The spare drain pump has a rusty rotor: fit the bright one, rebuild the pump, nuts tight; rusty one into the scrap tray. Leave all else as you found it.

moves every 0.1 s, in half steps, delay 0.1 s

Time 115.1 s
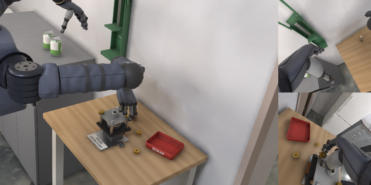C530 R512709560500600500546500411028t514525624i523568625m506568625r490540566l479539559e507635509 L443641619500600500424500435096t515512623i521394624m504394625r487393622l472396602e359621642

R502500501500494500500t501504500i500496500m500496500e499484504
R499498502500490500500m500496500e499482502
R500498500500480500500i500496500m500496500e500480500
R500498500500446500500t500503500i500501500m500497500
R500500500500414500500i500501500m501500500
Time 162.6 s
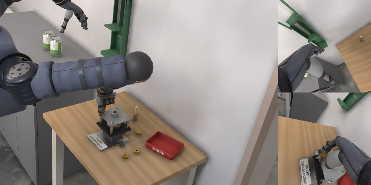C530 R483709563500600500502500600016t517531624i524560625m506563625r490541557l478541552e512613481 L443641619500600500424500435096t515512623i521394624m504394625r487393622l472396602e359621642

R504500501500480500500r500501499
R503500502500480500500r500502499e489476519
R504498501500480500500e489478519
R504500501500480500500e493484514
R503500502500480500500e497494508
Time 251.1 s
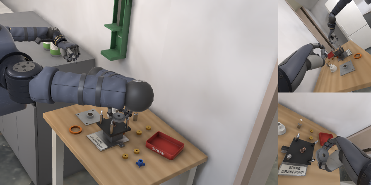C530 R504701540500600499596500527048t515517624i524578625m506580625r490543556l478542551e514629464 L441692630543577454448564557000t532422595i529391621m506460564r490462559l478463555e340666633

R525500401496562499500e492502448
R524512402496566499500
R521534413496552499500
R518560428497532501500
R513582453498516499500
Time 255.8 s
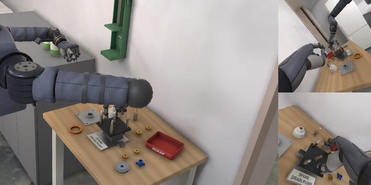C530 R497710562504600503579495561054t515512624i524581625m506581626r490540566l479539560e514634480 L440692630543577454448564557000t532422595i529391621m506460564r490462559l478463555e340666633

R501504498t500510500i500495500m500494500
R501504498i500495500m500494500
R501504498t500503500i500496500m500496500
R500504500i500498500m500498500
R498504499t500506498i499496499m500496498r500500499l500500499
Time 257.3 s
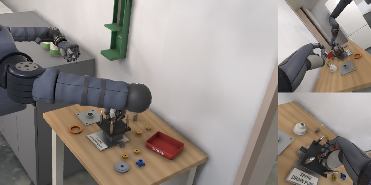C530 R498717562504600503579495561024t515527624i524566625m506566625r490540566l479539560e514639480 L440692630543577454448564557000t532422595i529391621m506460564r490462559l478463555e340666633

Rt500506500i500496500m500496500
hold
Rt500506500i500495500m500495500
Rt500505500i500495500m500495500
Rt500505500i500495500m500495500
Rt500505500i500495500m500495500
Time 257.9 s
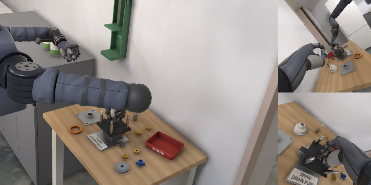C530 R498717562504600503579495561010t515535625i524560625m506560625r490540566l479539560e514639480 L440692630543577454448564557000t532422595i529391621m506460564r490462559l478463555e340666633

Rt500505500i500495500m500495500
Rt500500499i500495500m500501500
Rt500503499i499499500m500499499
Rt501508497i499498499m500496498r500500499l500500499
Rt501509498r500500497l501500497
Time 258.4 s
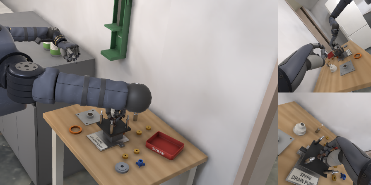C530 R498717562504600503579495561005t515536625i524556626m506558625r490540566l479539560e514639480 L440692630543577454448564557000t532422595i529391621m506460564r490462559l478463555e340666633

hold
Rr500500497
Rt500507498i499497499r500500497l500500498
R500492500l500500498
R500480500
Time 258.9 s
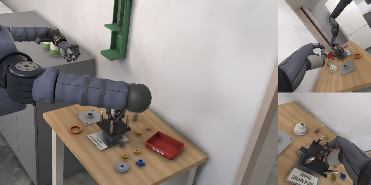C530 R498717562504600503579495562004t515538625i524556626m507557626r490540561l479539555e514638480 L440692630543577454448564557000t532422595i529391621m506460564r490462559l478463555e340666633

R500470500r500501498l500501498e502480494
R498466499e501474498
R500466500
R500468500t500508497i499496498m499495498r499501499l500501499
R500460500t500509497r499501499l500501499
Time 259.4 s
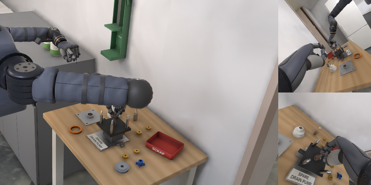C530 R498708562504600503579495561004t515538625i524556626m506557626r490541559l479540553e514633479 L440692630543577454448564557000t532422595i529391621m506460564r490462559l478463555e340667633

R500450500r500501498l500501498
R500440500r500501498
R498432499e499458487
R500434500r500501499l500501499e497456491
R500444500
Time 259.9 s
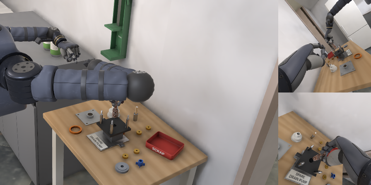C530 R498694561504600503579495561003t515538624i524556625m506557626r490542557l478541552e514626476 L441692630543577454448564557000t532422595i529391621m506460564r490462559l478463555e340666633

R500464500
R500484500
hold
hold
R528498495
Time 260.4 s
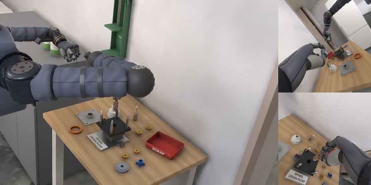C530 R498687561504600503579495561003t515538624i524556625m506557626r490542556l478542551e514622475 L441692630543577454448564557000t532422595i529391621m506460564r490462559l478463555e340666633

R556496490
R580494482501500498500
R597492479e494496449
R604492479499500497500
R601492480
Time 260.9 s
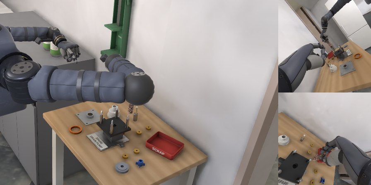C530 R517686558505600503579494561003t515538624i524556625m506557626r490542556l478542551e513622465 L441692630543577454448564557000t532422595i529391621m506460564r490462559l478463555e340666633

R600492482
R600496482499500497500
R599510480
R591526480e501512496
R573552485501502498500e503514507
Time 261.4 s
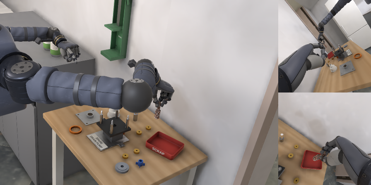C530 R547688552506600502578494562003t515538624i524556625m506557626r490542556l478542551e512624458 L441692630543577454448564557000t532422595i529391621m506460564r490462559l478463555e340666633

R553574490
R528588495
R511588498t499508497m500494497
R501576498
R498554499
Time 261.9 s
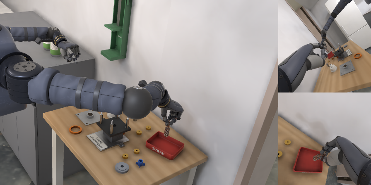C530 R555710551506600502579494561003t514538624i523556625m506557625r490542556l478542551e513633462 L441692630543577454447564557000t532422595i529391621m506460564r490462559l478463555e340666633

R498528499
R497508501
hold
hold
R500516500
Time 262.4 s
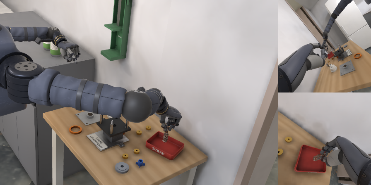C530 R554714551507600503579493561003t514538624i523556625m506557625r490542556l478542551e514635462 L440692630543577454448564557000t532422595i529391621m506460564r490462559l478463555e340666633

R500534500e500510510
R500536500
R500528500
R498522499
R500512500
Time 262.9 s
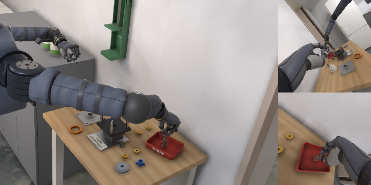C530 R555722551507600502579493561003t514538624i523556625m506557625r490542556l478542551e514639465 L441692630543577454448564557000t532422595i529391621m506460564r490462559l478463555e340666633

R500506500
hold
hold
R500502500t500506498i500498499m500496498
Rt500502500i500499500m500499500
Rt500499500i500501500m500501500
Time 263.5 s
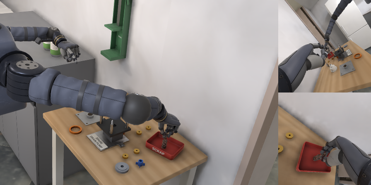C530 R555723551507600503579493561003t514538624i524555625m506557625r490542556l478542551e514639465 L440692630543577454448564557000t532422595i529391621m506460564r490462559l478463555e340666633

R500500500t500498500i500502500m500502500
R500498500t500497500i500504500m500503500
R500492500t500496500i500505500m500504500
R500470500t500492500i500508500m500508500r500499502l501498502
R497446505m500506500r500498506l500499503
R482438526t501495500r500500505l501498506e502470504
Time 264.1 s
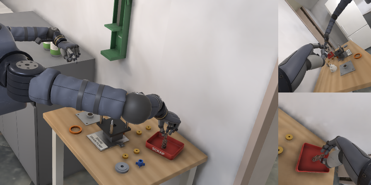C530 R554716552507600503579493561021t514529624i524564625m506565625r490541559l478541553e514637464 L441692630543577454448564557000t532422595i529391621m506460564r490462559l478463555e340666633

R466446549r500499503l500499503e505472528
R451472571r500500502l501498503e505488552
R444494585499498502500r500500502l500499503e504502568
R440504590501498503500r500500502e501508576
R441506588m501500500r500500502e496508583
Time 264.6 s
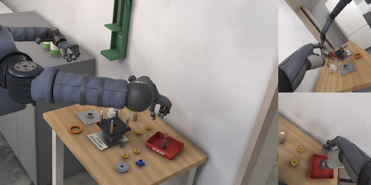C530 R543709568506600503578494562024t515528624i524566625m506566625r490541563l479539558e515634474 L440692630543577454447564557000t532422595i529391621m506460564r490462559l478463555e340666633

R440506587r500500502l500500501e491508586
R440506587501500503500r500500502
R441512586r500499501
R447516580
R461522560e479518566
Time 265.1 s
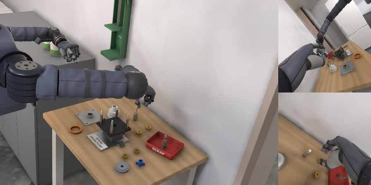C530 R525713594504600503579495562024t515527624i524566625m507566625r490540566l478539559e510638501 L440692630543577454448564557000t532422595i529391621m506460564r490462559l478463555e340666633

R474526538e483514542
R487516515
R496504502
hold
hold
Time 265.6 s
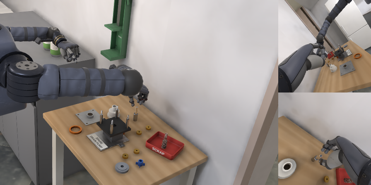C530 R522716599504600503579495562024t515527624i524566625m507566625r490540566l478539559e508640507 L440692630543577454448564557000t532422595i529391621m506460564r490462559l478463555e340666633

R503512499
R504524501
R504528501
R503524499
R501520498
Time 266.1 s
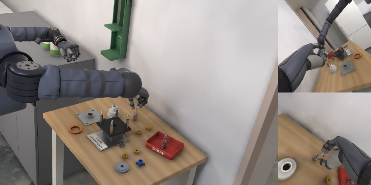C530 R522721599504600503579495562024t515527624i524566625m507566625r490540566l478539559e507644507 L441692630543577454448564557000t532422595i529391621m506460564r490462559l478463555e340666633

R498514499
R500506500
R500502500
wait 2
Rt500505500i500497501m500495500
hold
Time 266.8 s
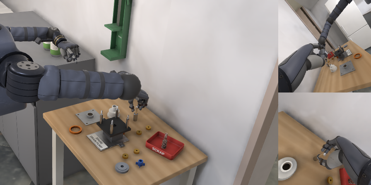C530 R522724599504600503579495562024t515527624i524566625m507566625r490540566l478539559e507645508 L440692630543577454448564557000t532422595i529391621m506460564r490462559l478463555e340666633

Rt500505500i500495500m500495500
Rt500505500i500493500m500494500
Rt500505500i500494500m500495500
Rt500505500i500494500m500494500
Rt500505500i500493500m500497500
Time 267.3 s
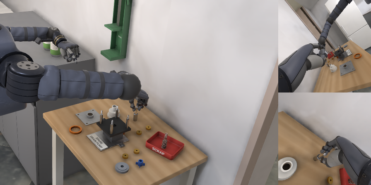C530 R522724599504600503579495562007t515535625i524557626m507558626r490540566l478539559e507645508 L440692630543577454448564557000t532422595i529391621m506460564r490462559l478463555e340666633

Rt500501499
Rt500506498i499497498m499497498
Rt500509497m499495497r500500497l501501498
Rt501508498m499496498
Rt501508498i499498499m500495498r500500497l501501497
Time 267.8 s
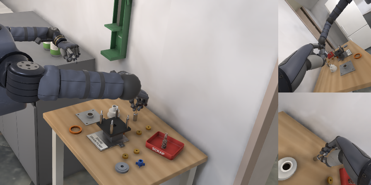C530 R522724599504600503579495562004t515536625i524554625m506556626r490540565l479539559e507645508 L440692630543577454448564557000t532422595i529391621m506460564r490462559l478463555e340666633

R500496500t500507498i499497499r500500497
R500482500i499496499l500500498
R500464500
R500458500r500501498l500500498e506472495
R498462499e505472496
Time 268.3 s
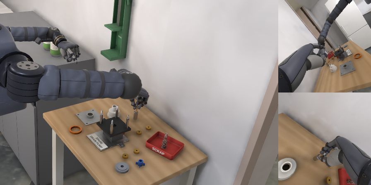C530 R522720599504600503579495562004t516537625i524555625m506556626r491540561l479540555e507643507 L441692630543577454448564557000t532422595i529391621m506460564r490462559l478463555e340666633

R498476499t499508498l500501498
Rt499509497i499496499m500494498r499501498
Rt499510497l500501498
Rr499501498
R500496500m499494497r500501498l500501498
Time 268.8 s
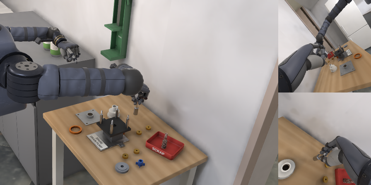C530 R522715599504600503579495562003t515537625i524554626m507556626r490541558l478541552e508640506 L441692630543577454448564557000t532422595i529391621m506460564r490462559l478463555e340666633

R500474500
R500448500
R500430500
R499420497e505454489 Le500500500
R494416491e506452485
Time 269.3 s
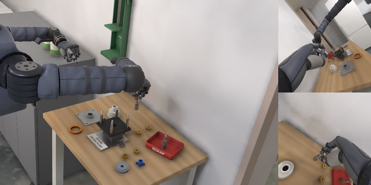C530 R522703599504600503579495562003t515537625i524554626m506556626r490542556l478542551e509632504 L440692630543577454448564557000t532422595i529391621m506460564r490462559l478463555e340666633

R489418485e506454477
R480426469e507456468
R469436454e509460455
R458454437e509466448
R449474426498500499500
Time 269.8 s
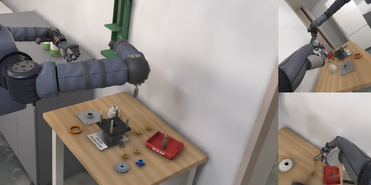C530 R518684593504600503579495562003t515537625i524554626m506556626r490542556l478542551e511623497 L440692630543577453448564557000t532422595i529391621m506460564r490462559l478463555e340666633

R445488421
R444498420
R444506420497500501500
R447516422e503500453
R459542440e502512472
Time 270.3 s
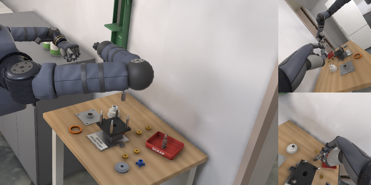C530 R504681572505600503578494562003t515537625i524554626m506556626r490542556l478542551e513620481 L440692630543577453448564557000t532422595i529391621m506460564r490462559l478463555e340666633

R473568462e504532491
R488584482e505544503
R498586496e503546514
R500572500e500538517
R498550499
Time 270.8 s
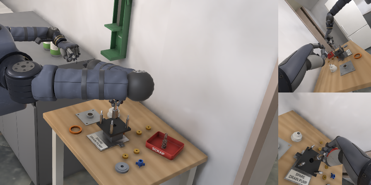C530 R497701562505600502579495562003t515537625i524554626m506556626r490542556l478542551e514630479 L441692630543577454447564557000t532422595i529391621m506460564r490462559l478463555e340666633

R498526499
R498508499
hold
hold
R501498498501502498500
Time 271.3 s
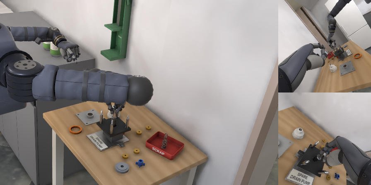C530 R497706562505600502578495562003t515537625i524554626m506556626r490542556l478542551e514632480 L441692630543577454448564557000t532422595i529391621m506460564r490462559l478463555e340666633

R503498495
R502500497501500498500
R501500498
R498504499
R500508500
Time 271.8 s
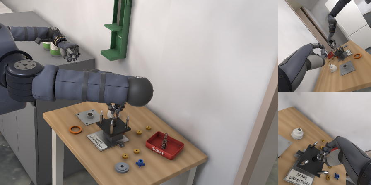C530 R498706562506600503579493561003t515537625i524554626m506556626r490542556l478542551e514632479 L441692630543577454448564557000t532422595i529391621m506460564r490462559l478463555e340666633

R500508500
R500506500
R498506499
R498504499t498509497r500501499
R500502500
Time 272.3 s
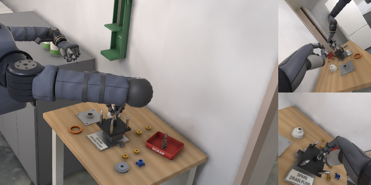C530 R498708562506600502579494561003t515537625i524554626m506556626r490542556l478542551e514634480 L440692630543577454448564557000t532422595i529391621m506460564r490462559l478463555e340666633

hold
hold
hold
R500512500
R500526500
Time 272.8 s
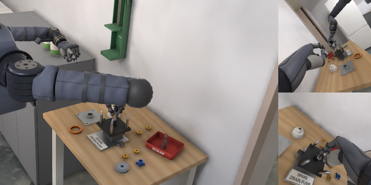C530 R498709562506600503579493561003t514537625i524554626m506556626r490543556l478542551e514634480 L440692630543577454448564557000t532422595i529391621m506460564r490462559l478463555e340666633

R498532499
R500530500
R501524498
R498518499e499506504
Re501500503
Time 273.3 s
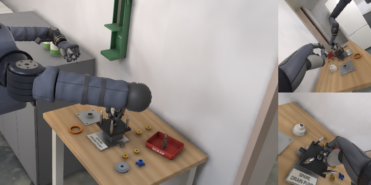C530 R498716562506600502579494561003t514537625i524554626m506556626r490543556l478542551e514639481 L441692630543577454448564557000t532422595i529391621m506460564r490462559l478463555e340666633

R500502500
hold
hold
R500502500t500505499i500498500m500497499
Rt501500500i500499500m500499500
Rt500498500i500502500m500502500
